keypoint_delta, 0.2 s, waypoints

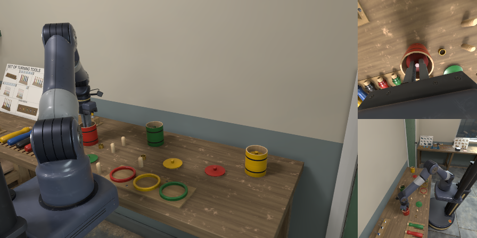R -442 546 1268, 0 100 0, 86 0 -51, 12. Base. Camera 1432, -1 38 92, 100 4 0

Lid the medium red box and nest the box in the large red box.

R500501500491499506508499496 B500500500
